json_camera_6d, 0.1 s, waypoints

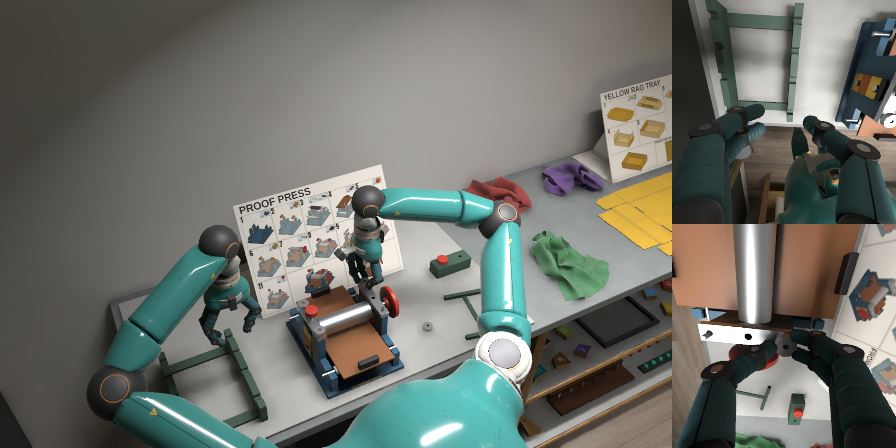R 69 134 1453, 0 77 63, -57 -52 64, 14, tips 0 -16 144, 12 15 145, -12 15 146. L -212 221 1252, 0 79 62, 90 -28 35, 42, tips 0 30 145, 12 -29 147, -12 -29 147. Base. Camera 1177, 0 -78 -63
{"right": {"position": [0.069, 0.134, 1.453], "rotation": [-0.819, 0.365, -0.443, -0.574, -0.517, 0.635], "gripper": 0.014, "thumb": [0.000, -0.016, 0.144], "index": [0.012, 0.015, 0.145], "middle": [-0.012, 0.015, 0.146]}, "left": {"position": [-0.212, 0.221, 1.252], "rotation": [-0.444, -0.553, 0.705, 0.896, -0.276, 0.347], "gripper": 0.042, "thumb": [0.000, 0.030, 0.145], "index": [0.012, -0.029, 0.147], "middle": [-0.012, -0.029, 0.147]}, "base": [0.000, 0.000, 0.000]}

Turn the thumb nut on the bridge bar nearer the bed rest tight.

{"right": {"position": [0.068, 0.134, 1.452], "rotation": [-0.995, 0.059, -0.075, -0.096, -0.628, 0.772], "gripper": 0.000, "thumb": [0.000, 0.008, 0.132], "index": [0.012, -0.003, 0.137], "middle": [-0.012, -0.005, 0.138]}, "left": {"position": [-0.213, 0.221, 1.252], "rotation": [-0.440, -0.559, 0.702, 0.898, -0.282, 0.339], "gripper": 0.042, "thumb": [0.000, 0.030, 0.145], "index": [0.012, -0.029, 0.147], "middle": [-0.012, -0.029, 0.147]}, "base": [0.000, 0.000, 0.000]}
